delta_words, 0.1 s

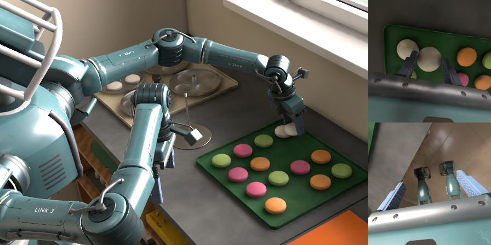R -118 830 1025, 0 100 0, -19 0 -98, 110. L 228 997 1436, 24 97 11, 45 -1 -89, 52. Base. Camera 1824, -5 55 83, 100 9 0

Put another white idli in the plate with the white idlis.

R right 0 L left 37 up 5 away 34 ccw 4 close 1 B500500500
